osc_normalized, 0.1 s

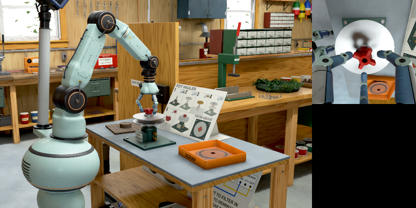R 448 57 181, 0 0 -100, 85 -53 0, 69, tips 0 -39 146, 38 22 146, -39 23 147. Base. Camera -618 -1592 615, 55 81 -20, 83 -56 -1

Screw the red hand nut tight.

[0.000, 0.000, 0.000, 0.000, 0.000, 0.000, -0.15, 0.000, 0.007, 0.008, 0.000, 0.000, 0.000, 0.000, 0.000, 0.000, 0.000, 0.003, 0.000]
